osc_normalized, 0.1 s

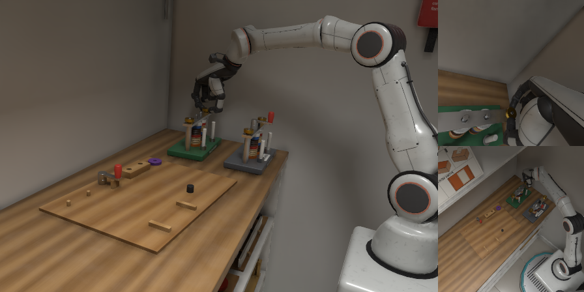R 743 -224 972, 0 0 -100, 91 -41 0, 10, tips 20 44 154, 28 87 156, 9 63 90, -14 59 80, -31 59 73. Base. Camera 168 930 1276, 39 -87 -31, -90 -43 9

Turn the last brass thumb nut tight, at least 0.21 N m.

[0.002, -0.001, 0.002, -0.004, 0.000, -0.095, 1.00, 0.010, 0.004, 0.000, 0.000, 0.000, 0.000, 0.000, 0.000, 0.000, -0.003, 0.009, -0.006, 0.000, 0.000, 0.000, 0.000, 0.000, 0.000]
